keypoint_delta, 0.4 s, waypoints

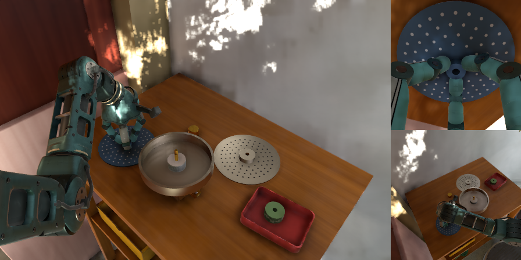R -178 565 564, 0 100 0, -73 0 -69, 19, tips 0 -17 151, 15 9 151, -17 10 151. Camera 583, 0 68 73, 100 0 0

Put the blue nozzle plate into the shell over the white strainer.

R500456500490500490512500510t500509495i486492492m512493494
